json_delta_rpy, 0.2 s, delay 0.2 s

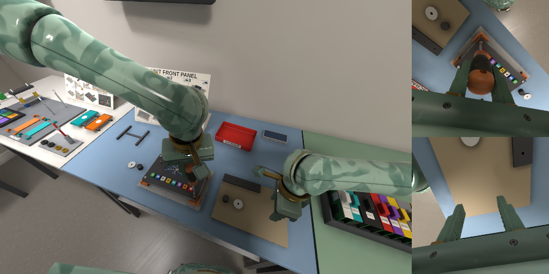R 316 -185 96, -1 -1 -100, 97 -25 -1, 52. L 349 69 209, 0 0 -100, -25 97 0, 31. Base. Camera 141 8 568, 69 7 -72, 10 -100 0

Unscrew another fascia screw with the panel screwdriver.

{"left": {"position": {"x": 0.5, "y": 0.0, "z": 3.0}, "rotation": {"roll": 0.1, "pitch": 0.1, "yaw": -18.6}, "grip": 0.00}}
